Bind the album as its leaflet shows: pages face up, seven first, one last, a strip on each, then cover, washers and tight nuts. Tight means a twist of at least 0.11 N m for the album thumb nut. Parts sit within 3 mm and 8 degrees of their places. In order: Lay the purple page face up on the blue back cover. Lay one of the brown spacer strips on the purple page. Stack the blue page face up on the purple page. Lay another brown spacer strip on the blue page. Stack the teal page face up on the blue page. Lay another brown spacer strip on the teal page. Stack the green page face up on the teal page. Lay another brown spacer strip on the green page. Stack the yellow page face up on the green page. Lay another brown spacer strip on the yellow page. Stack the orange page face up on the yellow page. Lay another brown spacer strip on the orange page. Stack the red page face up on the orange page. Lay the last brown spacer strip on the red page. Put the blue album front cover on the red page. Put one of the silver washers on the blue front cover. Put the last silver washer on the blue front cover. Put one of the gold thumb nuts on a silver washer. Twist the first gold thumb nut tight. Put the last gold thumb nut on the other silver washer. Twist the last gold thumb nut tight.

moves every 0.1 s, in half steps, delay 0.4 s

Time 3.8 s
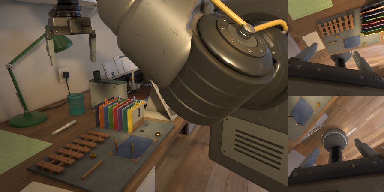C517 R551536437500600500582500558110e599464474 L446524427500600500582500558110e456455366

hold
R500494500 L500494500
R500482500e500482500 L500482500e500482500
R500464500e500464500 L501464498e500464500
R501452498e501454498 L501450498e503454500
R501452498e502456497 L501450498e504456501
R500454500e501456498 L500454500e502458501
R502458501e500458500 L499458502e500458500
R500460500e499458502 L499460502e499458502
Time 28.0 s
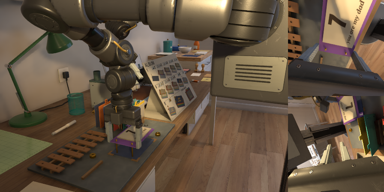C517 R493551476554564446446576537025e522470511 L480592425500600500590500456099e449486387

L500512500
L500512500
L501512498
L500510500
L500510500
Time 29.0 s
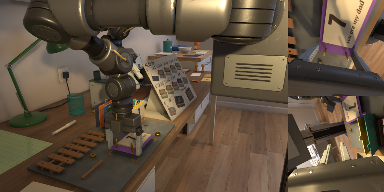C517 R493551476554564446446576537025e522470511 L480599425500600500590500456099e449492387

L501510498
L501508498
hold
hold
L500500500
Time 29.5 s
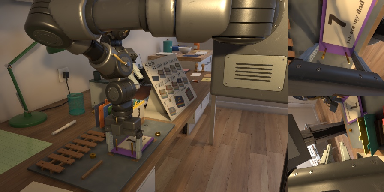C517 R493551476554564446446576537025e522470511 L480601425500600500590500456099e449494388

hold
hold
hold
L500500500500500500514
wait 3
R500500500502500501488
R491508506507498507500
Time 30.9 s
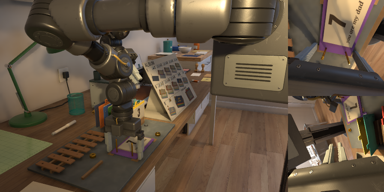C517 R492551477553567447444574538013e522469511 L480602425500600500590500456110e449495388

R454530524525492530500e495502489 L475438532e508444506
R455530525525492530500e495510497 L454470558
R454530527524492529500e496514499 L443494574
R453528525524492529500e498514503 L442500579
R454526524525492530500e497518505 L443504577
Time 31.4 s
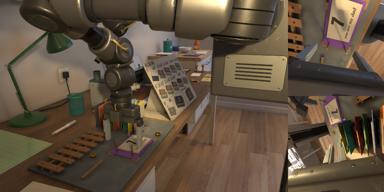C517 R481559483536588467425548546013e520467505 L479586427500600500590500456110e450481386

R457524523524492529500e497524510 L443506574
R463522521522492525500e499520509 L443518574
R471518516516494519500e499512504 L445532571
R481508509509496511500e499506502 L453540560
L462542547
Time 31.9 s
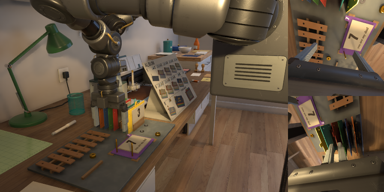C517 R470566489514598488414519547013e519471505 L466585444501600500590499456110e453481395

R498500499 L478528528
R501500498
hold
hold
R500518500 L500518500
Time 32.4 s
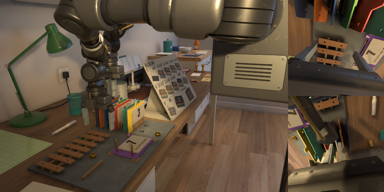C517 R463570492500600500410500544013e519474507 L452593461501600500590499456110e459490409

R500536500 L500532500
R500548500 L501534498
R500546500 L498520499
R501540498e497540505 L501510498
R503532500
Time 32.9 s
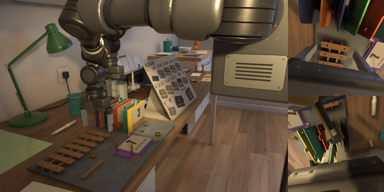C517 R463571492500600500410500544013e518475507 L451595462500600500590500456110e460492410

R500518503 L502502501
R499508502502500501500
L500500500
R501500498500500500487 L500498500500500500478
hold
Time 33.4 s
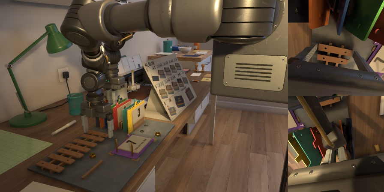C517 R463582492500600500410501544013e517484507 L451600462500600500590500456110e461496411

L500500500
hold
hold
hold
hold
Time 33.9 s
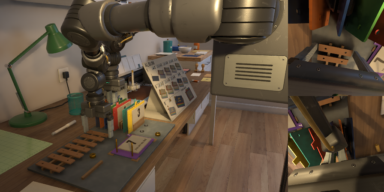C517 R463583492500600500410500544007e517485507 L451600462500600500590500456107e461496411

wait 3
R500494500 L501494498
R500470500 L507468490
R500440500 L518442478
R501416498 L539442452e473444452
R501404498 L559460427e469452439
R501400498 L567472412
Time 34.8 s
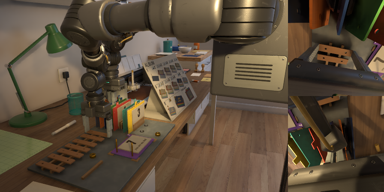C517 R463582492500600500410500544005e517485507 L451600462500600500590500456099e460496411

R504404498498500499500 L568478411
R522432489493502490500 L570482412
R543464477485506480500 L568490414
R557488472480508476500 L563502422e489498468
R561498469477508474500 L552510434
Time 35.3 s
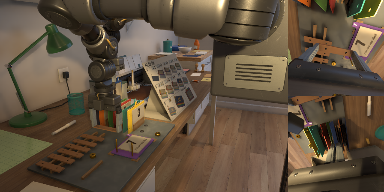C517 R463557492500600500410500544005e521467508 L466587443500600501590501456099e452483394

R564502469478508472500 L531510463
R564502469478508472500e504510515 L512506486
R564502469478508472500e507504515
R561500469477506474500e509508521
R550500474482506477500e508512520
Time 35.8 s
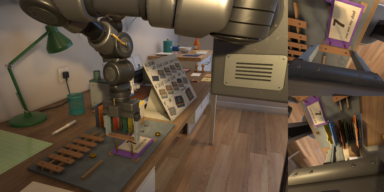C517 R476552486517597485415523547005e523465511 L480587426500600500590500456099e449482386

R537500482487504484500
R520502489493502490500
R506500495
hold
hold
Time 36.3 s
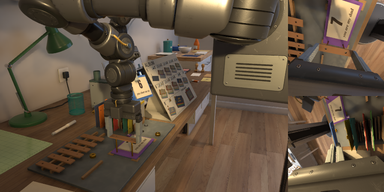C517 R491552478536587467426549546005e525468516 L480587425500600500590500456099e449483386

hold
L500504500
L500510500
L500512500
L500510500
L500510500
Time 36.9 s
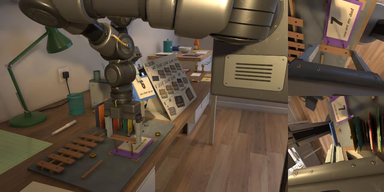C517 R492552477539585465427552545005e525469516 L480587425500600500590500456099e449483386

L500512500
L500512500
L500512500
L500510500
L502510501
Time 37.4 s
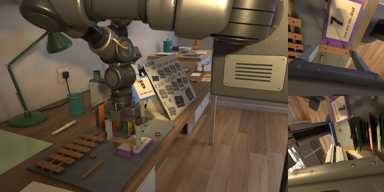C517 R492552477539585465427552545005e525469516 L480590425500600500590500456099e449486386

L502512501
L501512498
L500512500
L500510500
L500510500
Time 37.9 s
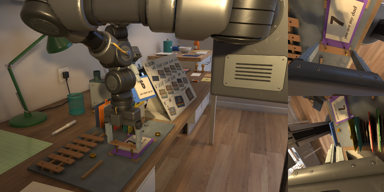C517 R492552477539585465427552545005e525469516 L480593425500600500590500456099e449488386

L501512498
L501512498
L500512500
L500510500
L500510500
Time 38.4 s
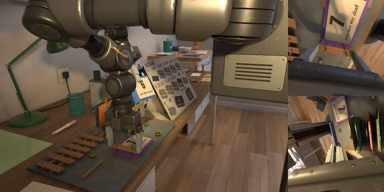C517 R492552477539585465427552545005e525469516 L480596425500600500590500456099e449491387

L500510500
L500512500
hold
hold
hold
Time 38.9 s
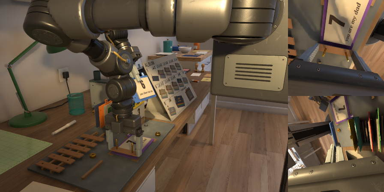C517 R492552477539585465427552545005e525469516 L480599425500600500590500456099e449494387

hold
L500500500500500500514
hold
hold
hold
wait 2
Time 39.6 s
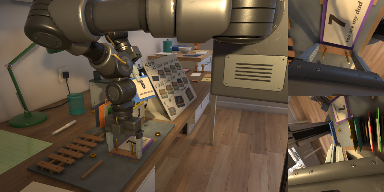C517 R492552477539585465427552545005e525469516 L480601425500600500590500456099e449495387

R501500498498500499500 L500494500
R504498488491504491500e498502499 L500466500e502466501
R505496476485506482500e483518478 L500436500
R506494467480506476500 L500412500500504500500
R506496460476508471500 L501400498500508500500
R504494459476510471500e477524459 L500394497500516500500
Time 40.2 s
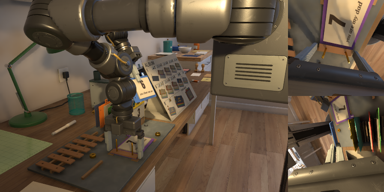C517 R492552477539584463428553545005e525469516 L480600425500600500590500456110e449495387

R506494460476508471500e478524465 L498396496500522500500
R508492461475508470500e481530467 L500394497500526500500
R505494462475510470500e484540474 L500394497498526499500
R502494462476510471500e488542489 L498396496498526499500
R502492462476508471500e495542504 L502398501500528500500
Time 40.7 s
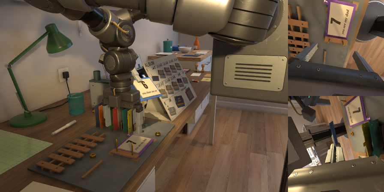C517 R493550468554564446446576537005e519475508 L480575425500600500586500448110e450476384

R504492463475508470500e504550512 L516416519500526500500
R504492463475510470500e503558520 L532440537497524500500
R503492465475510470500e507564522 L540474548497518500500
R500492468475510473500e508564520 L537498548500512500500
R500494473480508476500e512558518 L524506529
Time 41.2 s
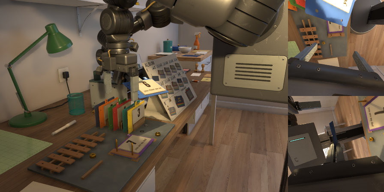C517 R494549457563534431472594521005e515484503 L480548424500600501570501429110e455453375

R499494477485506482500e510544514
R500496486493504490500
hold
hold
hold
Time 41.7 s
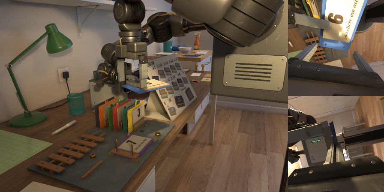C517 R495547449562502422499600501005e517502508 L488543434500600500562500421110e461447385

R500500500
L500502500
L500516500500502500500
L502530501
L500524503
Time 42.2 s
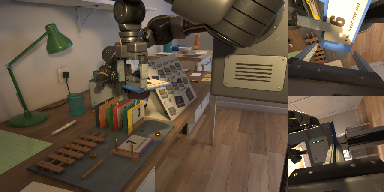C517 R495546448561500421500600500005e518503508 L488543434500600500562500421110e461447385

L499510502
hold
L501500498
L501500498500500500478
hold
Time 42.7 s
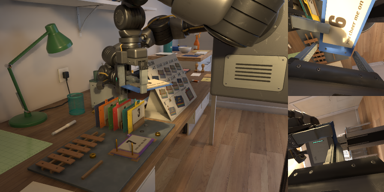C517 R495546448561500421500600500005e518503508 L488548434500600500561500421110e460450387

hold
hold
hold
hold
hold
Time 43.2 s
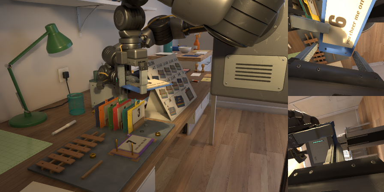C517 R495546448561500421500600500005e518503508 L488548434500600500561500421101e460451387

hold
hold
hold
R500500500500500500520
hold
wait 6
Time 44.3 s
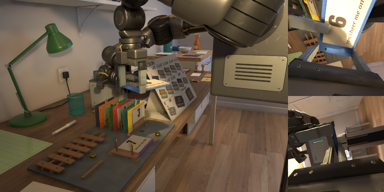C517 R495546448561500421500600500020e518503508 L488548434500600500561500421099e460451387

R498500503 L502500497
R483500525 L518500478
R468500546500500503500 L529504459501498498500e499492484
R473502552509496511500 L520528458500488500500
R489504546518494520500 L499554470500476500500
R502506543522492525500 L481574482498470499500
R507508539520492527500 L471578489498468499500
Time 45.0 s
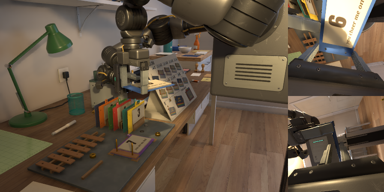C517 R492546452561500421500600500025e517503507 L491548431500600500561500421099e460450386

R507508535522492528500 L469580492500466500500
R509506533524492529500 L469580495502466501500
R510506534524492529500 L471582496502470501500e481568499
R509506536523492526500 L472582498502476501500
R506506536523492526500 L479574502502486501500
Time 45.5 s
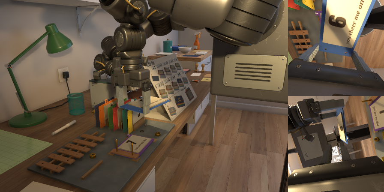C517 R491548463563524427480597515025e517493508 L488564425501600500578499437099e454461386

R505504535522492525500 L485558504500494500500
R504504530518492523500 L490532503
R505502521513494516500 L497510500
R505500511509498509500
R502500504
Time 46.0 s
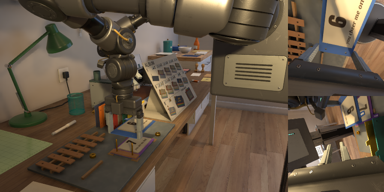C517 R493550473557556441453582533025e521473512 L480586425500600500590500455099e449482385

hold
L500500500
hold
R500500500 L502504501
L502508501
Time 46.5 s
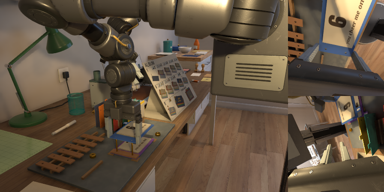C517 R493550476554565446446576537025e523468512 L480588425500600500590500456099e449484385

L502512501
L500512500
L500512500
L500510500
L502510501
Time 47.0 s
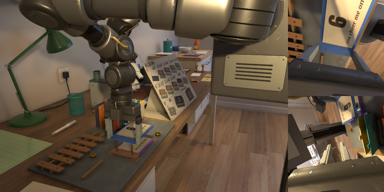C517 R493550476554565446446576537025e523468512 L480589425500600500590500456099e449484386

L502510501
L500510500
L500512500
L500512500
L500510500
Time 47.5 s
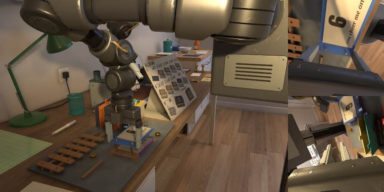C517 R493550476554565446446576537025e523468512 L480592425500600500590500456099e449487386

L500510500
L500512500
L500512500
L500510500
L501510498e503502510
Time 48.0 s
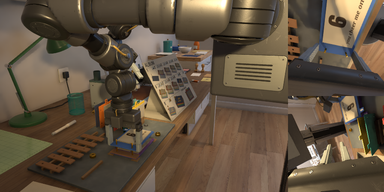C517 R493550476554565446446576537025e523468512 L480595425500600500590500456099e449490387

L501512498e501504508
L502510501e499508504
L500510500
hold
hold
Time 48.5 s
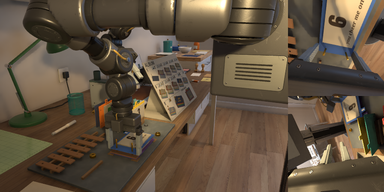C517 R493550476554565446446576537025e523468512 L480598425500600500590500456099e449492387

L500500500
hold
L500500500500500500514
hold
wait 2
R500500500500498503488
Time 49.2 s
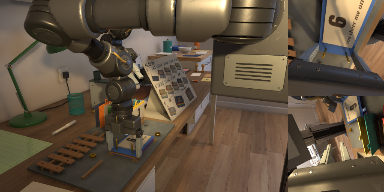C517 R493550476554565446446576537025e523468512 L480600425500600500590500456099e449493388

R499510504506496509500
R496520509515496518500 L500494500
R494526513520494524500 L501468498
R491528516522492528500 L499438502
R491530516524492529500e508486506 L485426514
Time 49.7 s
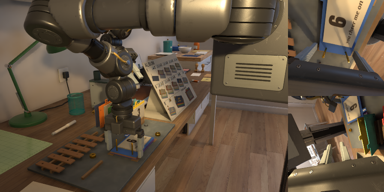C517 R493551476553566447445575537023e523468512 L480600425500600500590500456110e449493388

R491530516524492529500e510496514 L468432529
R492530519525492530500e511500520 L445460550
R489528519525492530500e511502520 L429488562
R487528518525490527500e509504519 L422502569
R489528519525490527500e504500508 L422506569
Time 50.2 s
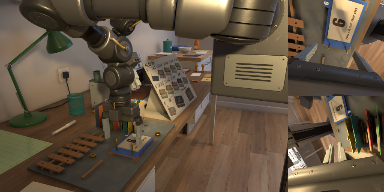C517 R491558480539585464428552545013e524463512 L478588427500600500590500456110e449485386

R490526517524492529500e506496509 L423518568
R490524515524492529500e505508513 L429532562500500503500
R491520513520494524500e503508510 L440542553
R492516511515496518500 L453544543
R495508507507498510500 L472530522
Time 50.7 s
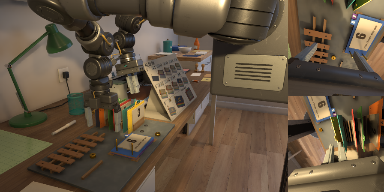C517 R488566485516598487414521547013e527464517 L459585444501600500590499456110e451481392

L491512506
hold
hold
hold
hold
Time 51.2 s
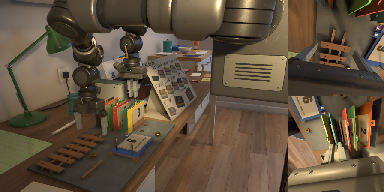C517 R486570488500600500410500544013e527464518 L447594454500600500590500455110e456490403

R500518500 L501518498
R500536500 L501532498
R500548500 L501532498
R500546500 L499520502
R501542498 L502510501
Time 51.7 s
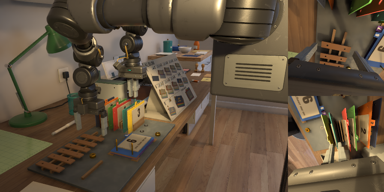C517 R486570487500600500410500544013e527464518 L447594454500600500590500455110e456490403

R501532498
R500518500502500501500 L501500498
hold
hold
R500500500500500500487 L500500500500500500478
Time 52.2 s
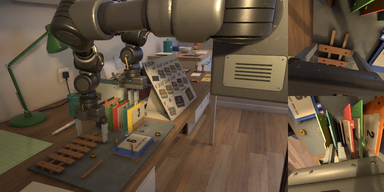C517 R486582487500600499410500544013e525473518 L447600454500600500590500456110e456495404

hold
hold
hold
hold
hold
hold
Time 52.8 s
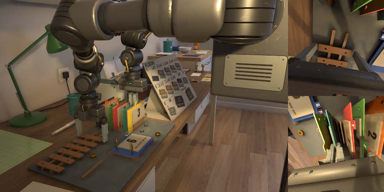C517 R486583487500600500410500544005e524475518 L447601454500600500590500456103e456495404

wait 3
R500494500 L501494498
R500470500 L507468493
R500440500 L519442484e489446478
R500416500 L544444462
R500404500 L566460441
R501402498 L577472432
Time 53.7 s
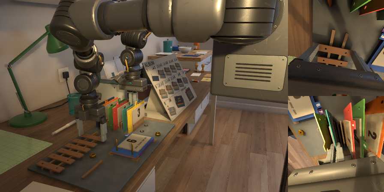C517 R486582487500600500410500544005e524475518 L447600454500600500590500455099e456495404

R501406498500500497500 L578476431
R505432493493502490500 L580482429e488482462
R508462486484506481500 L580490429e492486473
R511486481478506475500 L571502438
R512498479478506472500 L557512450
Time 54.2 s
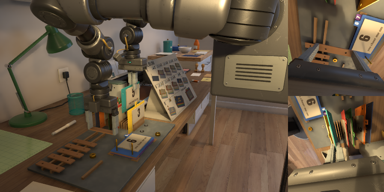C517 R486557487500600500410500544005e531457519 L464587439499600501590501455099e451483390

R511502478478508472500 L535510471
R512502479478508475500 L512504489
R514500480478508475500
R512500479478508475500 L500500500
R510500483483506478500
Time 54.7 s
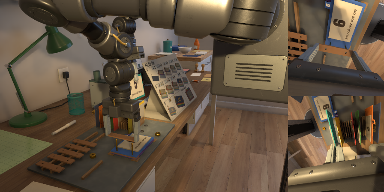C517 R489552483519597484415524547005e530458518 L480587426499600500590501456099e449483386

R506500487489504485500
R503500492494502491500
hold
hold
hold
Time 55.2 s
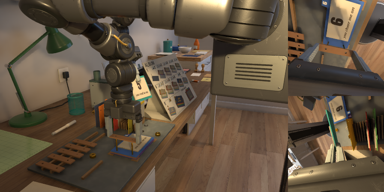C517 R492552478538586465427550545005e526465516 L480587425500600500590500456099e449483386

L500502500
L500506500
L500510500
L502512501
L502512501
L500512500
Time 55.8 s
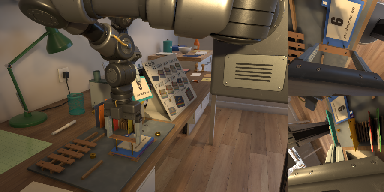C517 R492552477539585465428552545005e525466515 L480588425500600500590500456099e449483386

L501510498
L501510498
L500510500
L499512502
L502512501
